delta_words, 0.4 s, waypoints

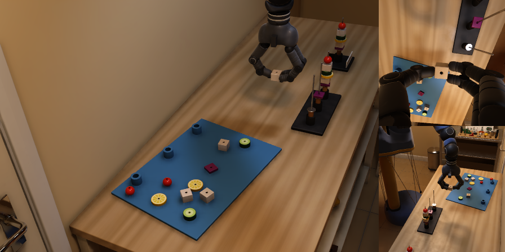R 200 712 1213, 0 100 0, 91 0 -41, 24, tips 0 -25 158, 15 22 160, -15 21 159. Base. Camera 897, -5 58 81, 100 8 0

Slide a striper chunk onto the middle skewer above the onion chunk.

R right 148 up 22 away 69 cw 4 close 14t500502499i500498499m500498499 B500500500
